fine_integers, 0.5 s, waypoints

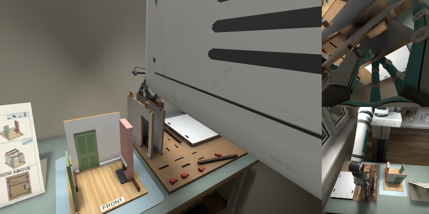R 729 -71 223, 0 0 -100, 7 -100 0, 5, tips 0 -11 146, 100 -32 139, 6 8 146, -6 8 146, -98 -32 140. Base. Camera 58 258 469, 82 -45 -36, -46 -89 5
72884,-7079,22324,-31347,-1120,29,452,0,-1056,14568,9958,-3243,13925,584,827,14589,-582,825,14601,-9844,-3206,14035,0,0,0

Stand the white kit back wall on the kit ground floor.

72955,-7111,22598,-31345,-1119,22,917,0,1283,12780,8993,-2927,14467,-725,-987,12997,726,-995,13009,-9010,-2982,14484,-54,76,3
